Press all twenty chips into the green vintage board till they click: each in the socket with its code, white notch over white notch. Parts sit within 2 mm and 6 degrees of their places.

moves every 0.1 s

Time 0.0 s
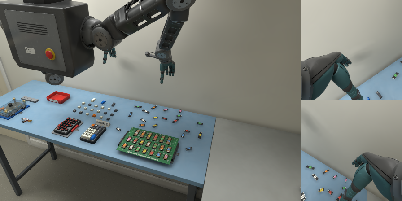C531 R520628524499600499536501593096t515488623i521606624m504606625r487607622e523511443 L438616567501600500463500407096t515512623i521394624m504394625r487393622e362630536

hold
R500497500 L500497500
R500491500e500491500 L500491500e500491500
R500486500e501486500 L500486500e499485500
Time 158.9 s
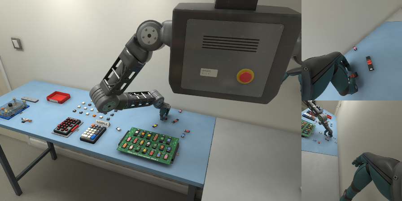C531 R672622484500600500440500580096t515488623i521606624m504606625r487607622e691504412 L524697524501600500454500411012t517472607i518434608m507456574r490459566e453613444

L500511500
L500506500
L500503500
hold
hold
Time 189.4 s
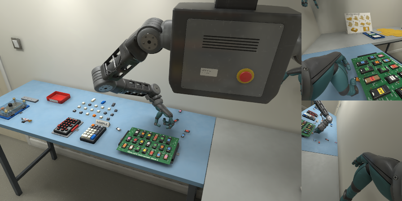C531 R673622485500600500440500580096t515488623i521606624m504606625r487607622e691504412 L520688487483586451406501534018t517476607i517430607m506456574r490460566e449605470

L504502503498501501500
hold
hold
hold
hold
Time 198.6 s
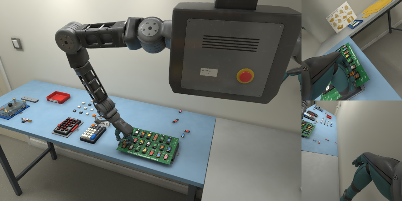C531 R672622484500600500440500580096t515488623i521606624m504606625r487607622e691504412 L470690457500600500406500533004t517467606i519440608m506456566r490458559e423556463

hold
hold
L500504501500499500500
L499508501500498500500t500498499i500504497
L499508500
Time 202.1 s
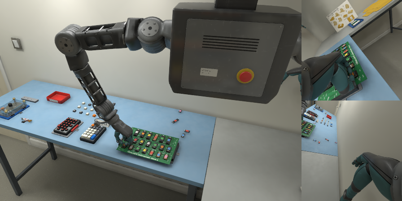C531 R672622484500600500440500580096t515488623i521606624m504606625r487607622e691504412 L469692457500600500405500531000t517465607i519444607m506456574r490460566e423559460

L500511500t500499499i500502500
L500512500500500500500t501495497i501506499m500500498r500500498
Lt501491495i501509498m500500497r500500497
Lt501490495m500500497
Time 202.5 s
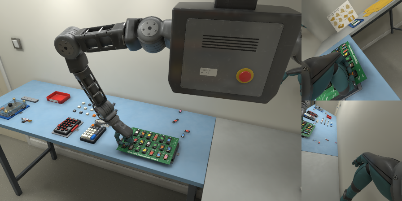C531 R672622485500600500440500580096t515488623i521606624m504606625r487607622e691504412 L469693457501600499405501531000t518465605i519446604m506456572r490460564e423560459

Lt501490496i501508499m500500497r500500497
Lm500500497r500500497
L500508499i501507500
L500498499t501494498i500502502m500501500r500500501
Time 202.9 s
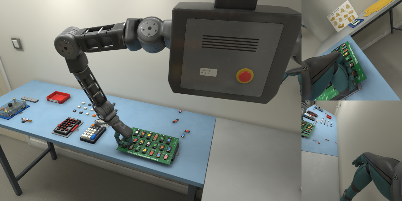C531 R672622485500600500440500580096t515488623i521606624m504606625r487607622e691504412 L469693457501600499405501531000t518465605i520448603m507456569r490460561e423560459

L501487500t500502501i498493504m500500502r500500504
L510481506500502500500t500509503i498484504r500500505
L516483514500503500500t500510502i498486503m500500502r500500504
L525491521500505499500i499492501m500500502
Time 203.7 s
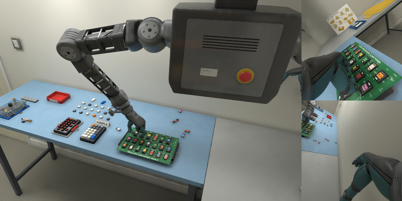C531 R672622484500600500440500580096t515488623i521606624m504606625r487607622e691504412 L487687472501600499410502543012t518472607i518434608m507457574r490460566e424565459

L548501539500509501500e515553494
L548501539500509500500
L547500540501510500500t499500500
L547500539501510500500
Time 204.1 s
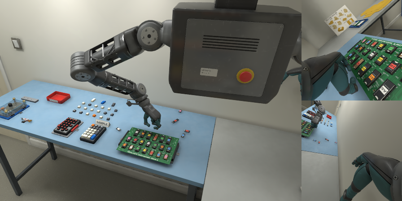C531 R672622484500600500440500580096t515488623i521606624m504606625r487607622e691504412 L507687488501600499416501555012t518472607i517434608m507457574r490460566e432588459

L548500539500510500500
L548501539500509500500
L548503539500509500500
L545505537500509500500
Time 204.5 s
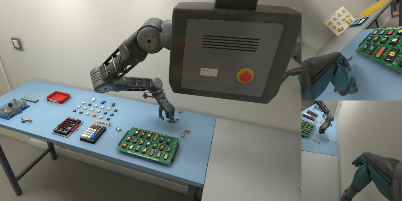C531 R672622484500600500440500580096t515488623i521606624m504606625r487607622e691504412 L527687505501600499425501566012t517472607i517434608m507457574r490460566e450606469

L539506532500508500500
L530506525500506500500
L518506515501504500500
L510504508501502500500
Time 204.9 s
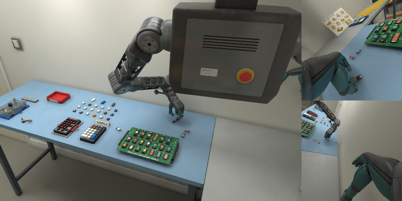C531 R673622484500600500440500580096t515488623i521606624m504606625r487607622e691504412 L540690516501600499432501573012t517472607i517434608m507457574r490460566e466612479

hold
hold
hold
hold
hold
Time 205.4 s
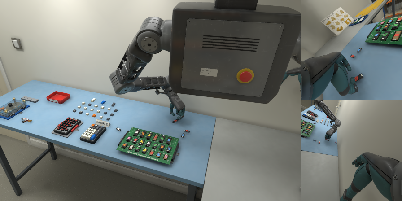C531 R672622484500600500440500580096t515488623i521606624m504606625r487607622e691504412 L541690517501600500432501574012t517472607i517434608m507457574r490460566e467612480

L500510500
L499520500
L500522499
L500517500
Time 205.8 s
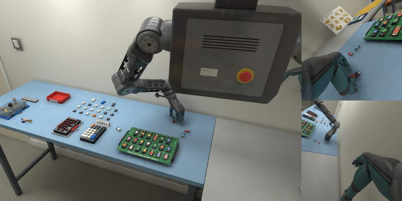C531 R672622484500600500440500580096t515488623i521606624m504606625r487607622e691504412 L541696517501600499432501574012t517472607i517434608m507457574r490460566e470614480

L500511501
L500506500
hold
L499501500
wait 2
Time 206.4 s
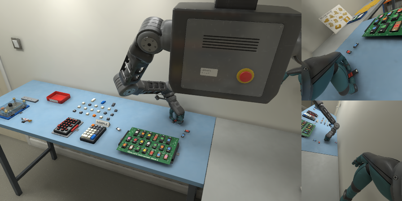C531 R672622484500600500440500580096t515488623i521606624m504606625r487607622e691504412 L541700517501600500432501574012t517472606i518434607m507457574r490460566e471614480

Lt500495500i500504501
hold
Li500505500
Li501505500
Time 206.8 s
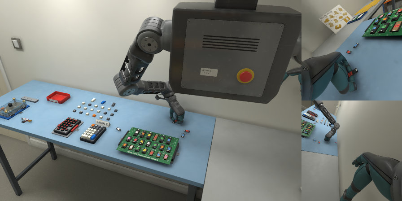C531 R672622484500600500440500580096t515488623i521606624m504606625r487607622e691504412 L541699517501600499432501574005t517467607i518438608m507457574r490460566e471614480

Li501505500
Lt500502500i500501500
Lt501500499i500502499m500500498r500500499
Lm500500497r500500497
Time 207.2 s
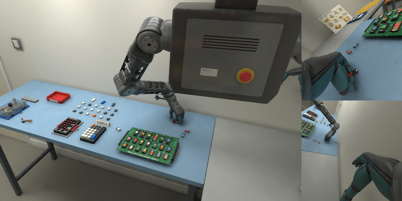C531 R672622484500600500440500580096t515488623i521606624m504606625r487607622e691504412 L541700517501600500432501574005t517468606i518439607m507457573r490460566e471614480

L500497500t501497499i501504499m500500497
L500490500t500498499m500500497r500500497
L499481499501497502500m500500497r500500497
L497473495504489505500t500497499i500503499m500500497
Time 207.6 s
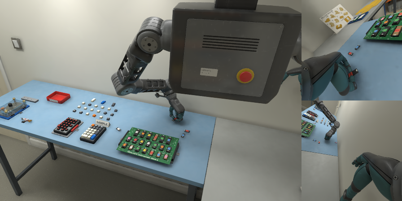C531 R673622485500600500440500580096t515488623i521606624m504606625r487607622e691504412 L541692516497600502427496569004t518467606i519440608m507456569r490460561e466612478

L494472490507478508500m500500497r500499497
L491477484508466512500
L490484482507459513500m500499498
L489491482504456513500
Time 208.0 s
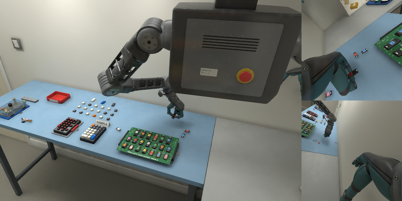C531 R672622484500600500440500580096t515488623i521606624m504606625r487607622e691504412 L536685510479598506406478528004t518467606i518440608m507456567r490459559e455609470

L488496483502455512500
L488498484500455510500
L488498484499456508500
L487499484498456507500
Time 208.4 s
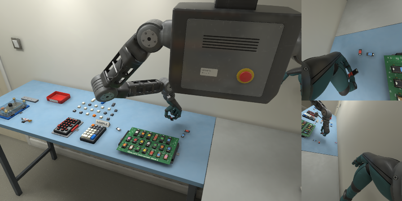C531 R672622484500600500440500580096t515488623i521606624m504606625r487607622e691504412 L530684503467594487412465467004t518467606i518440608m507455566r490459559e450609458

L486499484498455506500e500506465
L485500483498455504500e501505461
L485500482498456502500e501503459
L484500483500456500500
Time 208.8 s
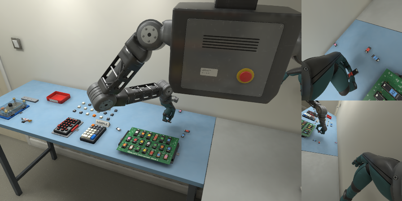C531 R672622484500600500440500580096t515488623i521606624m504606625r487607622e691504412 L524684495480591465452459422004t518467606i518440608m507455566r490459559e450611443

L485500482502456499500
L485501481503456500500
L485502481505456500500
L485502481507456501500
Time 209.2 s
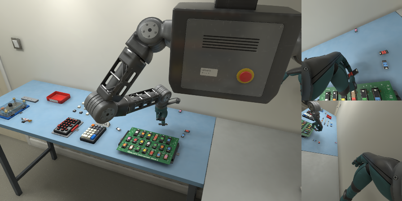C531 R672622485500600500440500580096t515488623i521606624m504606625r487607622e691504412 L519684487504593465509464407004t518467606i518440608m507455566r490459559e454610421

L485502479509456502500
L486503479510456504500e538494445
L487505479510456506500e545496452
L488507479510456509500e538499469
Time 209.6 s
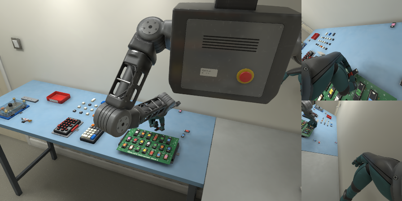C531 R672622484500600500440500580096t515488623i521606624m504606625r487607622e691504412 L512686479514598484567479429004t518467606i518440608m507455566r490459559e469607398

L491509481510459511500e524504490
L493509486508467511500e514509504
L495508491506476510500e508511510
L498506493503485507500e505509509
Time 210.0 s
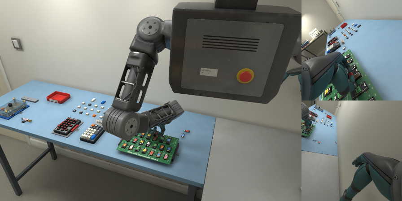C531 R672622484500600500440500580096t515488623i521606624m504606625r487607622e691504412 L509689474502600500594498465004t518467606i518440608m507455566r490459559e476611398

L499504497502493504500e502506506
L500502499500498502500e501503503
L500500500
hold
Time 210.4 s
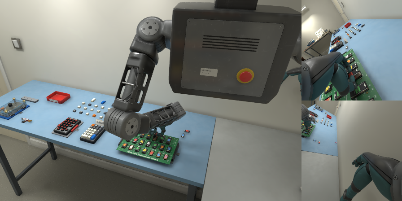C531 R672622484500600500440500580096t515488623i521606624m504606625r487607622e691504412 L509690473500600500594500466004t518467606i518440608m507455566r490459559e477611399

hold
hold
L500504500
L500508500500501500500
L501508500
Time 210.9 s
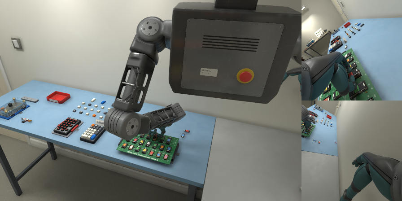C531 R672622484500600500440500580096t515488623i521606624m504606625r487607622e691504412 L509692473500600500594500466004t518467606i518440608m507455566r490459559e477612399

L500505499
L500503500
L500502500
hold
L500501500
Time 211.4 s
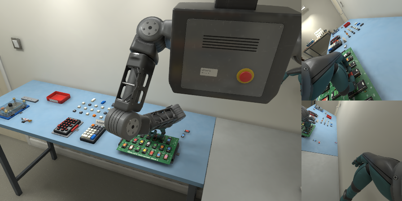C531 R672622484500600500440500580096t515488623i521606624m504606625r487607622e691504412 L509693473500600500594500466004t518467606i518440608m507455566r490459559e477612399

hold
hold
Lt499499499i500502499
Lt500500499i500500501
Lt500502500i500498500
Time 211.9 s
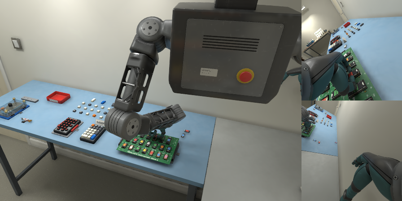C531 R672622484500600500440500580096t515488623i521606624m504606625r487607622e691504412 L509693473500600500594500466005t517468606i518440608m507455566r490459559e477612399

Lt500505502i499496500
Lt500504501
Lt500502500
Li500498500
hold
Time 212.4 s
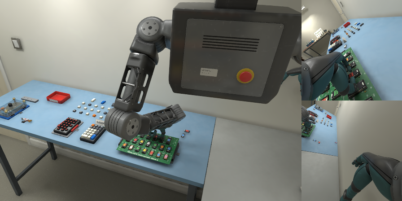C531 R672622484500600500440500580096t515488623i521606624m504606625r487607622e691504412 L509693473500600500594500466010t517471607i518437608m507455566r490459559e477612399

L500498500i500498500
L500493500
L500492500m500500502r500500502
Lm500501505r500501504
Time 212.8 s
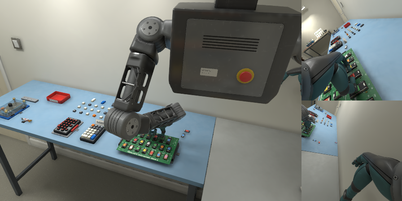C531 R672622484500600500440500580096t515488623i521606624m504606625r487607622e691504412 L509691473500600500594500466011t518471607i518435608m507456567r490459560e477612399

Lm500501505r500501505
Lm500501505r500501504
Lr500500503
Lt500495500i500505500m499500503
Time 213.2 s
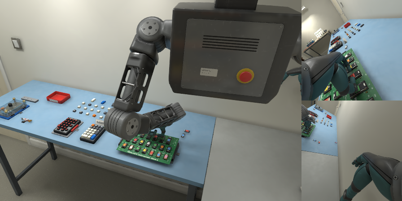C531 R672622484500600500440500580096t515488623i521606624m504606625r487607622e691504412 L509691473500600500594500466010t518471607i518435608m507457573r490460565e477612399

L501500499
L502500499i501505500
Lt500498500i501505500
L501501500i501505500
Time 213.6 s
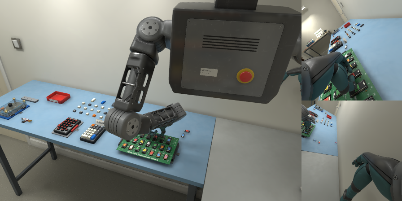C531 R672622484500600500440500580096t515488623i521606624m504606625r487607622e691504412 L509691473500600500594500466002t518466607i519441608m506457574r490460566e477612399

L500502500t500502500i500501500
L500505500t500499498i500503498m500500499
L500509500t500497500i500501500m501500500
L500511500t500496500
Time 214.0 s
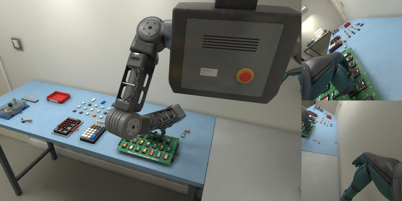C531 R672622484500600500440500580096t515488623i521606624m504606625r487607622e691504412 L509693473500600500594500466000t518465606i519444606m506457574r490460566e478612399

L501511500500500499500t500500501i500499501
L501511500t500496498i500502500m500500499r500500499
Lt501492496i501506499m500500497r500500497
L501510500t501490496i501508499
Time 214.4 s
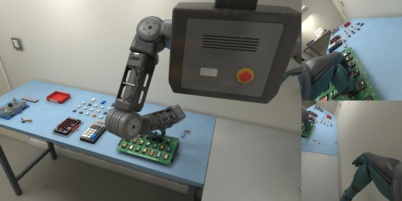C531 R672622484500600500440500580096t515488623i521606624m504606625r487607622e691504412 L509693473501600501594499466000t517465605i519445603m507457572r490460564e478612399

Lm500500497r500500497
Lm500500497r500500497
L500503500t502492497i500504501r500500498
L500492500t501500500i499496503m499500501r500500501e495499500
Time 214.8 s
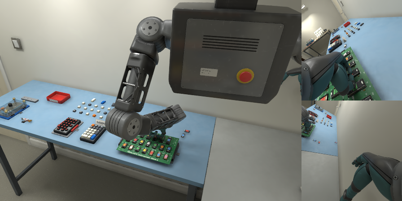C531 R672622484500600500440500580096t515488623i521606624m504606625r487607622e691504412 L510693473501600500594499466000t517463605i520449603m507457569r490460561e478612399

L502484505499502500500t500508502i497485505m499501503r500500504
L506481514500504500500t499512502i497482504m500501504r500500505
L516487527500506500500t499511502m500500502
L526494542500508500500t500506500m500499502e511523534
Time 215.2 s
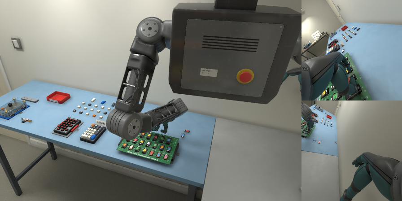C531 R672622484500600500440500580096t515488623i521606624m504606625r487607622e691504412 L514687481501600500592499460015t517474607i517431608m506457573r490460566e478614402

L531499553500510500500e508528551
L531500556500511500500e511526553
L531500554500512500500e517521548
L533500553500512500500e514516554
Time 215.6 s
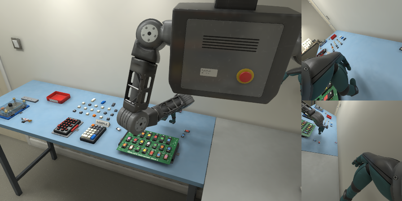C531 R672622484500600500440500580096t515488623i521606624m504606625r487607622e691504412 L527687504501600500584499445017t517476606i517430608m506457574r490460566e484625423

L532499554500511500500e513512556
L530499556500511500500e513508557
L532501553500511499500e514504556
L532504554500511499500e514499556
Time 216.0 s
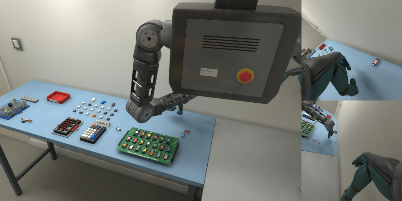C531 R672622484500600500440500580096t515488623i521606624m504606625r487607622e691504412 L541687527500600500574500432017t517476606i517430608m506457574r490460566e489629447

L528506550500510499500e514495551
L524506541500509499500e515495539
L517506528500507500500e513496524
L510505516
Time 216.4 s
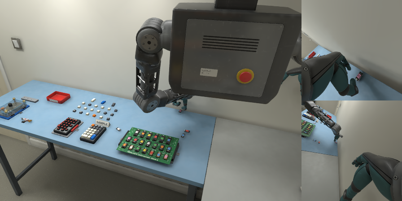C531 R672622484500600500440500580096t515488623i521606624m504606625r487607622e691504412 L550690543500600499565499424017t517476606i517430608m506457574r490460566e496627465

L505503508501502499500
hold
L499500500500500500500
hold
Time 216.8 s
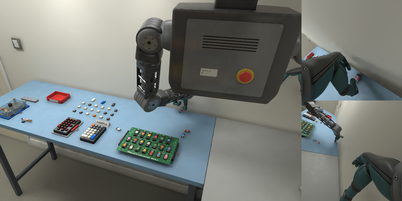C531 R672622484500600500440500580096t515488623i521606624m504606625r487607622e691504412 L550690544501600500565499424017t517476606i517430608m506457574r490460566e497627466

hold
L500500500
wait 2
L500510500
L500520499
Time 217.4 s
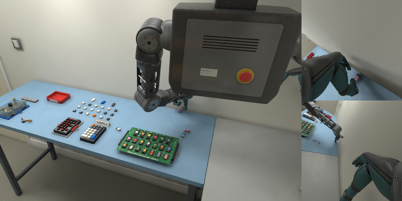C531 R672622484500600500440500580096t515488623i521606624m504606625r487607622e691504412 L550691544501600500565499424017t517476606i517430608m506457574r490460566e498627466

L500522499
L500517500
L500511500
L500506500
